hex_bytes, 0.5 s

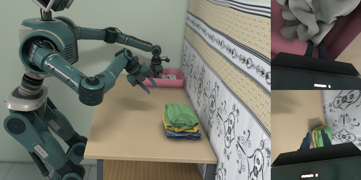R 105 480 1255, 66 73 18, 74 -67 4, 35. L 174 628 1761, 8 100 0, 27 -2 -96, 18. Base. Camera 646, 2 37 93, 100 -6 0

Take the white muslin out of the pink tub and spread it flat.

800800800800800800AE9800800800800800800E49800800800
